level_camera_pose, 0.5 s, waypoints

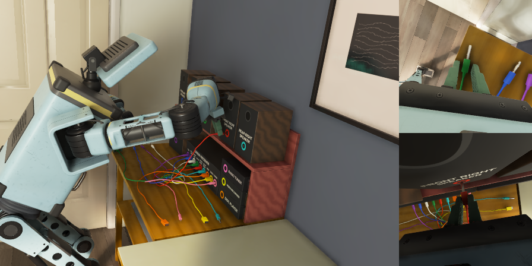R 127 487 1436, 34 93 15, 40 0 -91, 11. L -366 761 1807, -21 93 31, 83 0 56, 25. Base. Camera 1537, 3 33 94, 100 -9 0
R532622609534593515540500409011 L409690702479593531583500556025 B500500500

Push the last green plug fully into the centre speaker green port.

R538622611536592515540500408000 L409691702479593531583500556000
